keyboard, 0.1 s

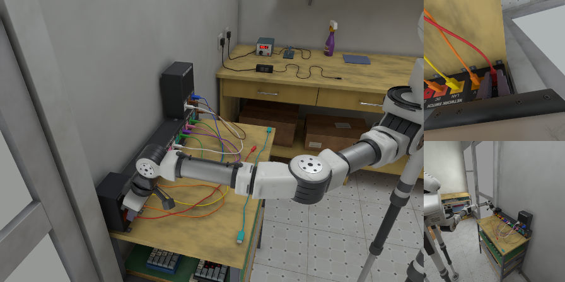R -236 664 623, -38 92 11, -28 0 -96, 13. Base. Camera 721, -1 56 83, 100 2 0

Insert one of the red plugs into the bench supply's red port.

> z13
